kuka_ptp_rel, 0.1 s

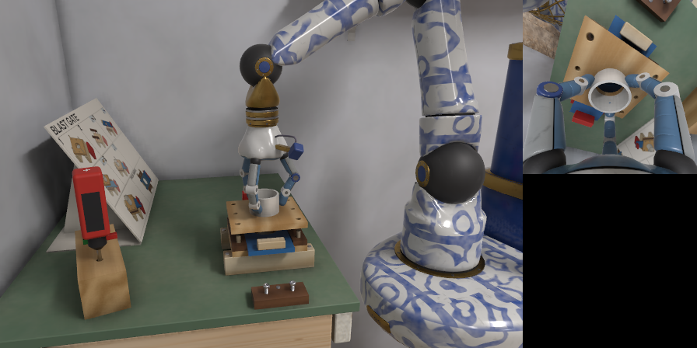R joints -73 -13 -95 121 -15 59 1, 353 -164 959, -1 1 -100, 97 -25 -1, 51, tips 0 -33 146, 28 17 146, -29 17 146. Torso joints 462. Base. Camera 639 493 1248, -37 -87 -31, -92 40 -1

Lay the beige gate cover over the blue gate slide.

PTP_REL {A1 0.03, A2 0.02, A3 0.04, A4 0.05, A5 0.01, A6 -0.04, A7 0.01}
GRIP(36.1)
SET_index({index_x 1.1, index_y -0.1, index_z 0.7})
